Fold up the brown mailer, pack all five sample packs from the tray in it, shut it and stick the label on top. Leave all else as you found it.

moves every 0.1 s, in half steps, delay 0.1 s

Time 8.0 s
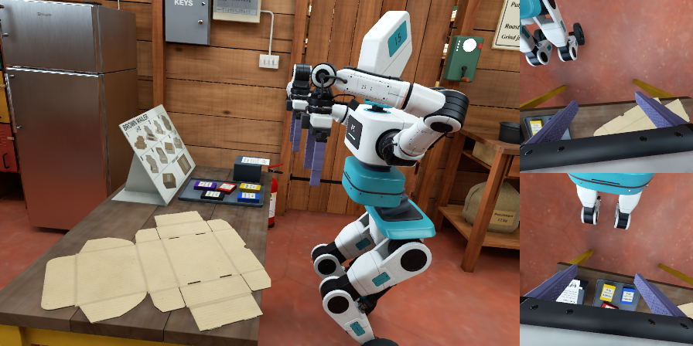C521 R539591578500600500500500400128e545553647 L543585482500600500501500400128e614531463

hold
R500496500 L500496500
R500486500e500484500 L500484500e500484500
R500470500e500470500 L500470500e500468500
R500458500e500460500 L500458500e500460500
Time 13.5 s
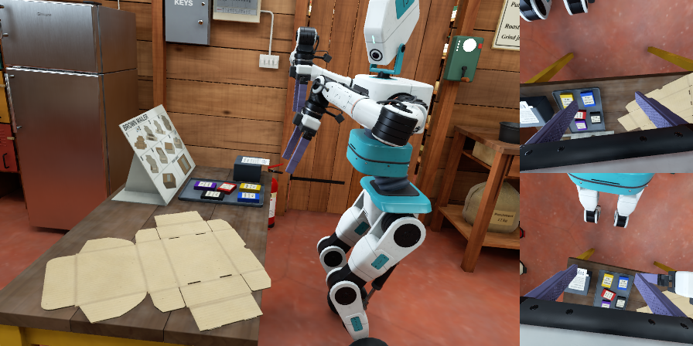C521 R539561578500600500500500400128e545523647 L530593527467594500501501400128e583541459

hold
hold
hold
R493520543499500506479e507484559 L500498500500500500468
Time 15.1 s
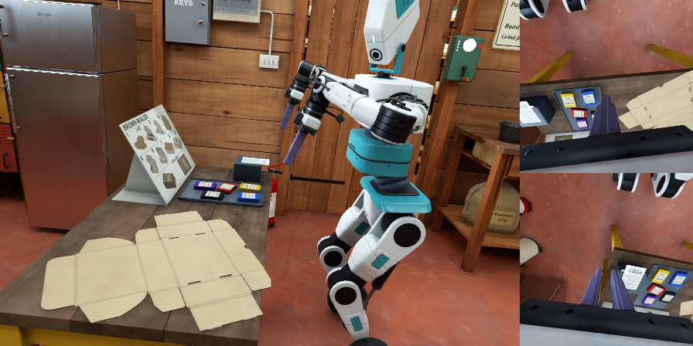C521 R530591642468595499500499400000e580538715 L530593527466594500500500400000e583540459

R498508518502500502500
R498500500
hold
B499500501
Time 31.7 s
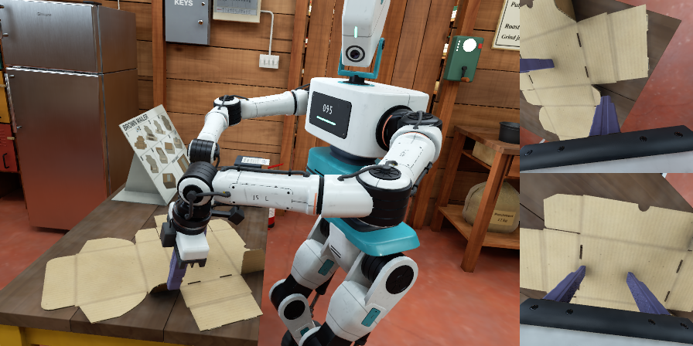C521 R465636464493600497543500410093e478556539 L465624407478595523538530413000e554556384

L469522555502500500500
L471528553
L474538547
L480542536
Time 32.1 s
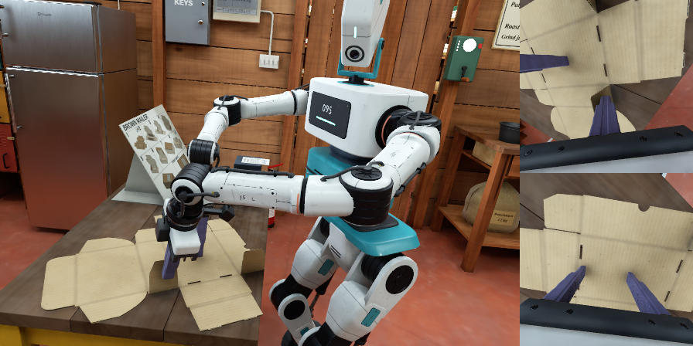C521 R465636464493600497543500410093e478556539 L458629421477594526538534414000e546560390

L487534521
L493518507500500500500
L504486486496500498500
R500526500 L512458467491498495500
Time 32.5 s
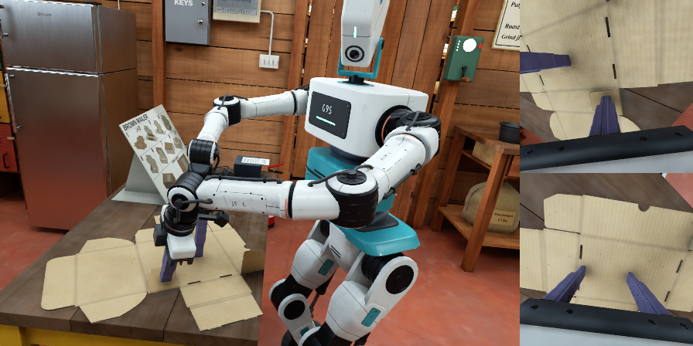C521 R465636464493600497543500410093e478556539 L457634424477594526538533413000e545561391

R500506500 L525458441483498492500e515458480
R498486504500500500470 L539472430479498489500
R478474519498500500500 L561486459481498488500
R457470535496500500460 L580496502487498488514
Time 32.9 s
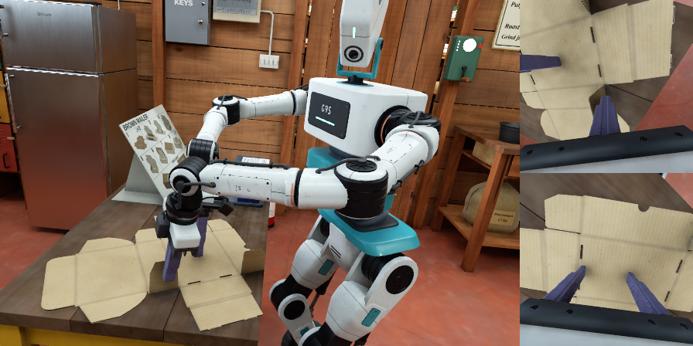C521 R464634464493600497543500410092e477554541 L464626412482598513541519411000e550554386

R448476544498500500460 L575506533489498489513
R446480544498500500460 L558510551489500489539
R440486543498500502460 L532514570489500491500e476494515
R432492544498500504472 L506514581491500493540
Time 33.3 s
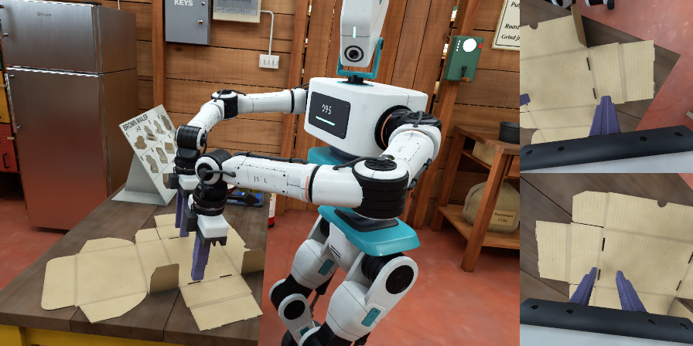C521 R453629474493600495543498410026e475552551 L478627420490599504543508410005e551553385

R422500545495500507500 L492516580493500495540
R412506544493500511494 L490520569495500495540
R408510543492500513500 L486522563497500496540
R415512540494500513500 L481520554496500498538
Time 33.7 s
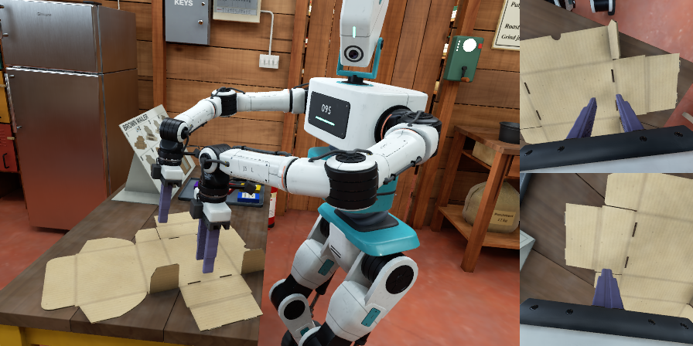C521 R435629484487599491544497410000e474552559 L477631437494600498543501410054e540555394

R449508524497500510500 L488514533
R483502508
hold
L500500500
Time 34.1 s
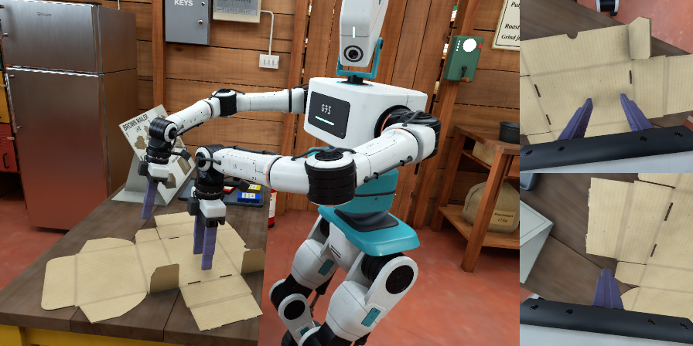C521 R426630489482598489544497410000e474553561 L475633443494600496543499410073e537556398

hold
hold
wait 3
L502498500
hold
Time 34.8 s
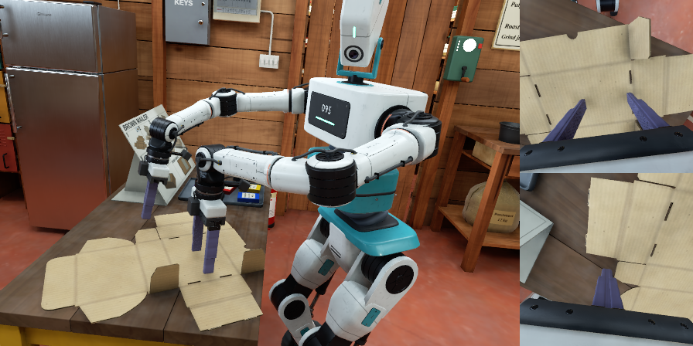C521 R426630489482598489544498410000e474553561 L475633443494600497543500410092e537556398

hold
hold
L500506500
L502512500
L502516500500500502500
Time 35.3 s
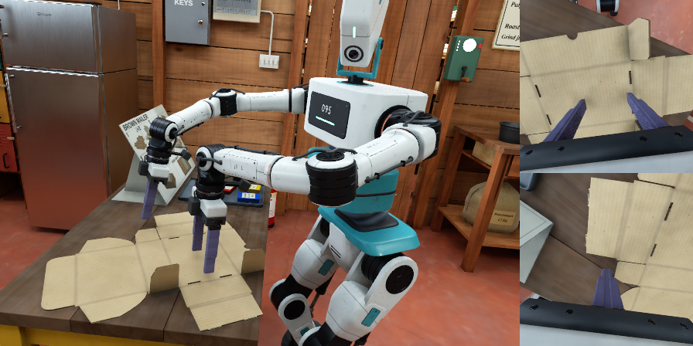C521 R426630489482598489544498410000e474553561 L475634443494600497543500410092e537556398

R500504498 L500516500
R502520496 L500516500
R504534497 L500516500e498498502
R505530495 L500522500e498504504
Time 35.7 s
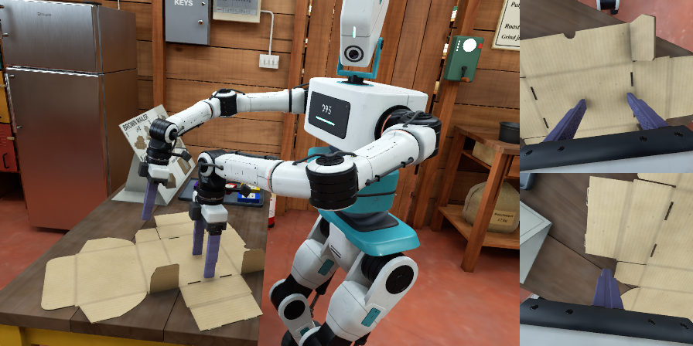C521 R426632488482598489544498410000e474554561 L475636443493600497543500410092e537558398

R503522492 L500530498e500514504
R506514485498500498500
R506510481 L500532498
R506506483
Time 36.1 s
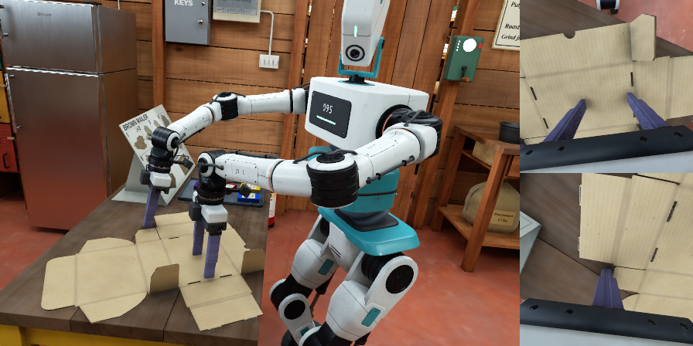C521 R428637487482598488544497410000e475556559 L475636443493600497543500410092e537557398

R504502486
R503490488496498498500
R504478486492498497500
R506468481487496494500 L500530500
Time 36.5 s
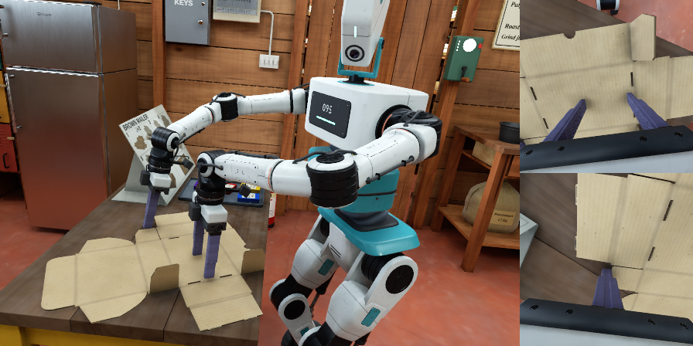C521 R428635485483598488543496410000e474555559 L475636443494600497543500410092e537557398

R509464477481494490500
R512466471475494487500
R514472465473494487500
R515478461473494487500
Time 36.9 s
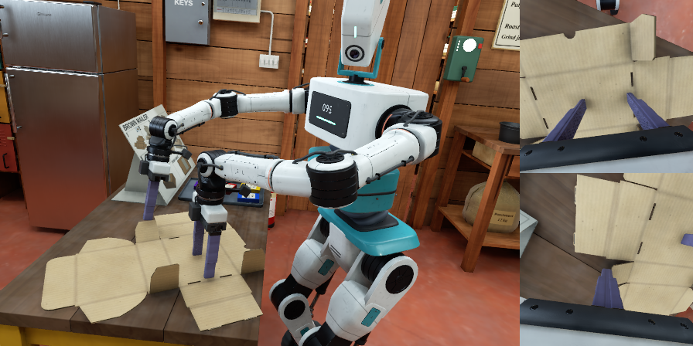C521 R429627482489596474545481413000e474555564 L475636443493600497543500410092e537557398

R517486458475494487500
R522502450485496492500
R525520445494498497500
R528534437
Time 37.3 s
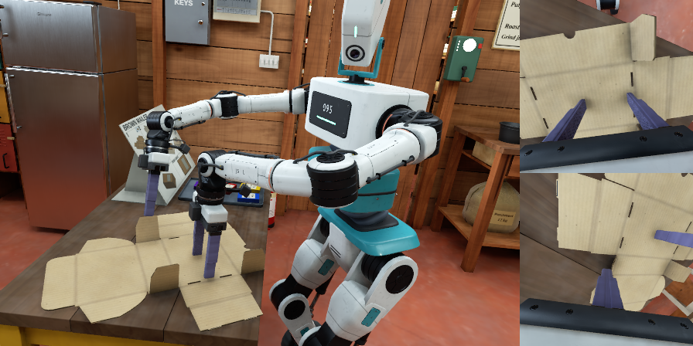C521 R432623476496592461546467418000e475556565 L475636443493600497543500410092e537557398

R523528442
R520534452
R515540461
R509534477
